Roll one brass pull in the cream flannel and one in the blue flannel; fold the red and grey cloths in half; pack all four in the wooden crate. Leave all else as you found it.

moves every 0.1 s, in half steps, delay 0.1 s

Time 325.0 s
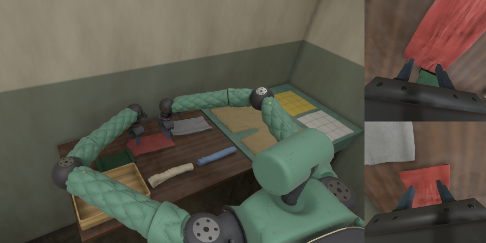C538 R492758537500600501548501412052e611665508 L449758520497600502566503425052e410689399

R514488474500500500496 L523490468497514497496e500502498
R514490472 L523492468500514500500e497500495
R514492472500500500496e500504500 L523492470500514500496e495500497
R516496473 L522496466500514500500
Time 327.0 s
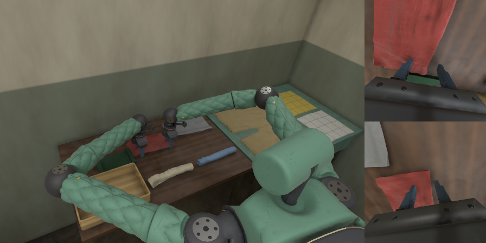C538 R498766525499600502548502412046e617664510 L458766507499600501548502412063e406692392

R502512500 L502512500
R501510498 L502510500
R503508497 L502508500
R504504499e487514499 L502504500
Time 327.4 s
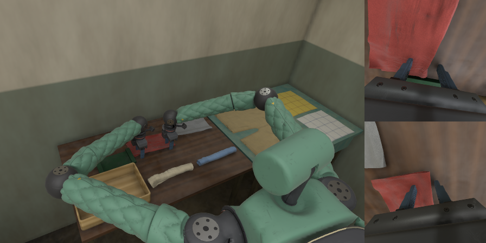C538 R498769525499600502548503412046e617666510 L457769507499600501548502412063e406693392

R504502499e483510498
Re483512498 L503500497500500500495
hold
L505500495500500500489
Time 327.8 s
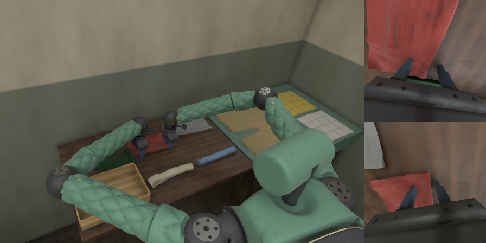C538 R498769525499600503548503412046e616665510 L458769507499600502548502412062e406693392

L506500492
L506500490500500500495
L506500492
R502498500500500500495 L506500492498500500495
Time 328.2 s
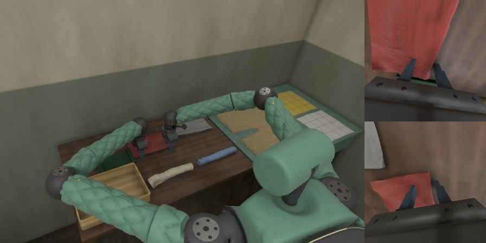C538 R498769525499600503548503412046e616665510 L458769506498600502548503412047e406694391

R500498502 L503500495
R501498504500500500490 L502500500498500500494
R499498504 L500500502
R499498502500500500491 L500500502500500498492
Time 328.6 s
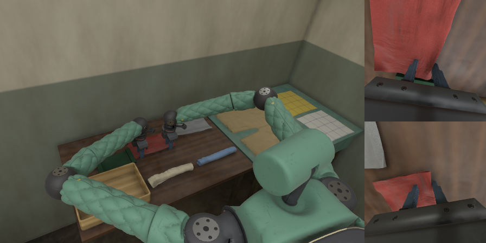C538 R498769526499600503548503412035e616665510 L458769506498600502548502412037e406694391

R499498504 L499500504
R501498504500500500497 L499500504500500500497
R499500504 L499500504
R499500504498500500494 L499500504498500500494
